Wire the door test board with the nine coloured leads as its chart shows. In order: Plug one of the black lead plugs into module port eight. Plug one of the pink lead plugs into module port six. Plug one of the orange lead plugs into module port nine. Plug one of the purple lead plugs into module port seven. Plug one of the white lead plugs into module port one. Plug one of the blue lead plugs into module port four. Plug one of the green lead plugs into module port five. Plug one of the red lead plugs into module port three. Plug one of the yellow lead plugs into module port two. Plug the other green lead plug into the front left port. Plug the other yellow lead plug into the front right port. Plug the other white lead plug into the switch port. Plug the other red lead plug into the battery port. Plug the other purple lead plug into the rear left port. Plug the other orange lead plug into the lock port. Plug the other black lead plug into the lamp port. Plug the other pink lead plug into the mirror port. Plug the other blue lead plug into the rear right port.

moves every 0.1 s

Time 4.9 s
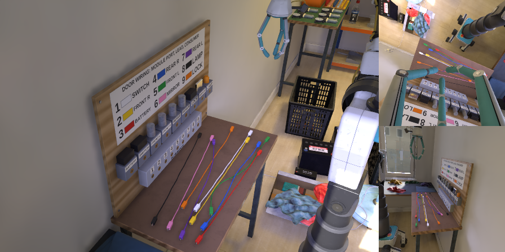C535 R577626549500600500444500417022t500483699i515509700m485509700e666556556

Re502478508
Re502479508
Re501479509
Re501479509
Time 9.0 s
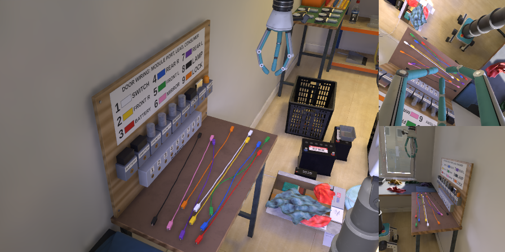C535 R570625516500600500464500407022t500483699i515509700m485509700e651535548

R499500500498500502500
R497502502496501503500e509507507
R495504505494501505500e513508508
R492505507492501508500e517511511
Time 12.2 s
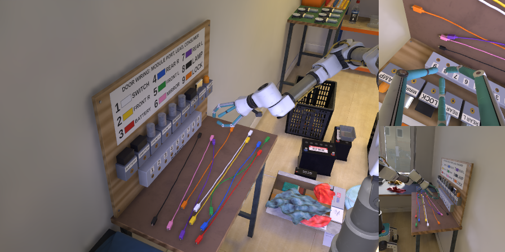C535 R533712572444569546444509418022t500483700i515509700m485509700e655635572

R525526498523491460500e460506496
R526519497521490461500e462505495
R526513496519489462500e464502495
R525508496517489464500e467500495
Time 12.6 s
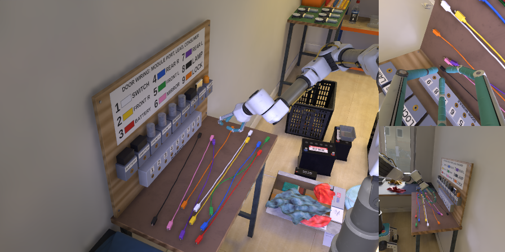C535 R542719572465575556461543419022t500483700i515509700m485509700e643637571

R523503496515490466500e470498496
R520499497513491470500e473497496
R517497497511492473500
R515495498509493477500
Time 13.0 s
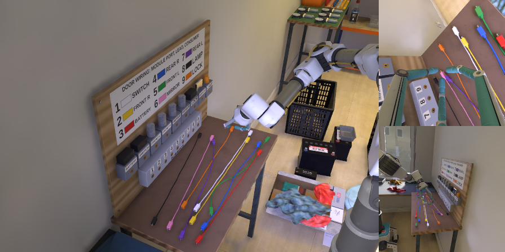C535 R550720572486574566491565425022t500483700i515509700m485509700e634637569

R512495498507494482500
R509495498505495487500
R507496498503497491500
hold
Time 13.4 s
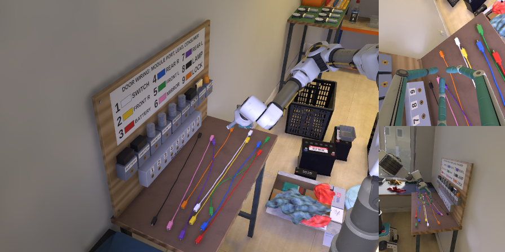C535 R553719572493572569505569428022t500483700i515509700m485509700e630637569

hold
hold
hold
R490502504
R479506510
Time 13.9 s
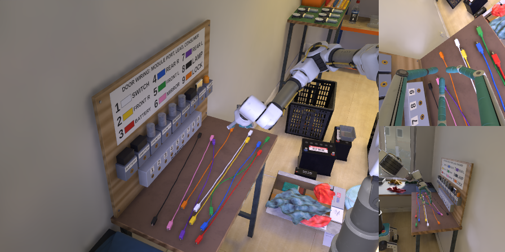C535 R554718572494572569506569428022t500483700i515509700m485509700e630637568

R464512517e478503492
R454518522e470505488
R451524524
R455529522
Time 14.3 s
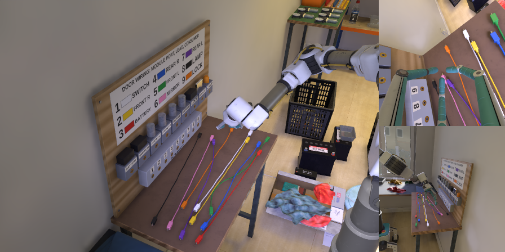C535 R541724578495572569506569428022t500483700i515509700m485509700e621638565

R469529515
R484527508
R495518503
hold
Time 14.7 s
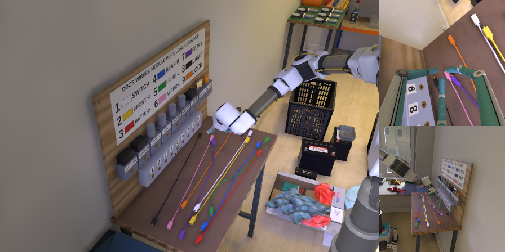C535 R533733582495572569506569428022t500483700i515509700m485509700e615642561

hold
hold
hold
R498507495500503500500
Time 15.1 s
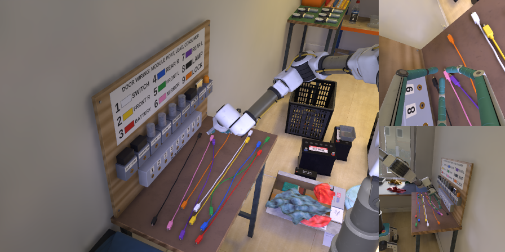C535 R533734583494572569506569428022t500483700i515509700m485509700e615643560

R495515492500506500500
R492524488500509500500
R491528487501510500500
R492528488501509501500
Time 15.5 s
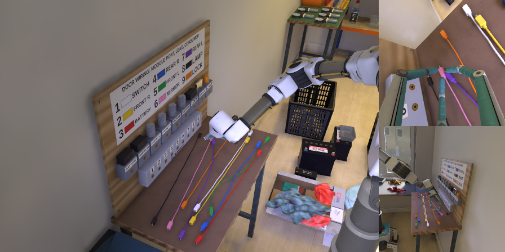C535 R531741580501572570500570428022t500483700i515509700m485509700e610647555

R494526491501506501500
R497521494
R499516496t500503500i498498500m502498500
R500509498t500505500i496497500m504497500
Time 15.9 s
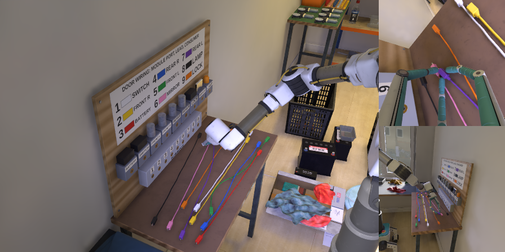C535 R530748578503571570496570429021t500483700i515509700m485509700e606652549

R500505498t500505500i496497500m504497500
Rt500505500i495498500m505498500
R500501499t500505500i499501500m501501500
Rt500505500
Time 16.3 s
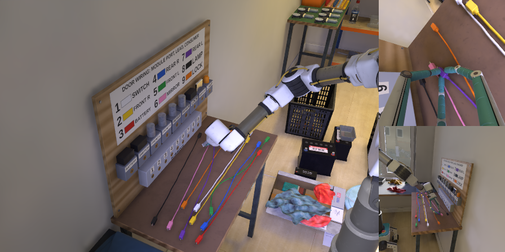C535 R530749578503571570496570429012t500491700i513506700m488506700e605653549

Rt500501499i498500499m502500499
R501500499t500505498i490496497m509496497
Rt500507497i488494496m511494496
R501500499t500508497i487494496m512494496
Rt500509497i486494495m513494495
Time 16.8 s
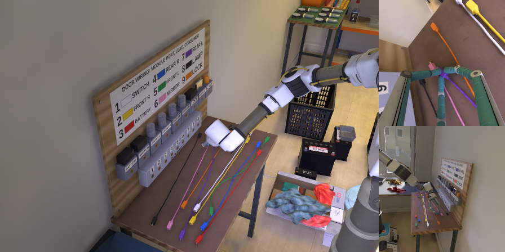C535 R530749578503571570496570429009t500492699i511505699m489504699e605653548

Rt500510497i485493495m514494495
R502498499500501500500t500511496i484493494m516493494
R507492498500503500500t500512496i482492493m517492494
R515485497499507500500t500512495i481491492m518491492e503493508
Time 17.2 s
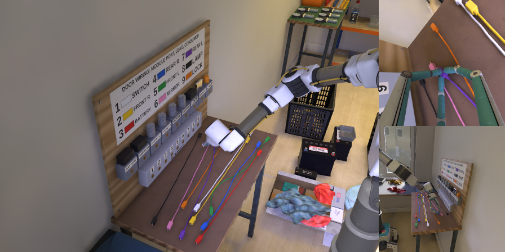C535 R530749578503571570496570429007t500493698i511504699m489504699e605653549

R528485495499512500500t500509497i484493494m516493494e509493511
R539488494500517500500t500506498i486494495m513494495
R548495492500520500500
R550499492500522499500
